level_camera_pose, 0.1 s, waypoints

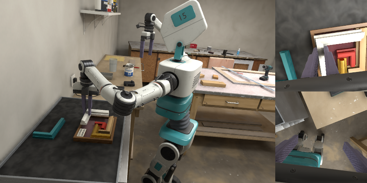R 89 280 1376, 0 100 0, 50 0 87, 128. L -224 522 879, 0 100 0, 100 0 1, 16. Base. Camera 592, 4 39 92, 100 -10 0
R522570594500600500550500587128 L444630470500600500600500501016 B500500500

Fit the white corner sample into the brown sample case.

L444630470500600500600500500001
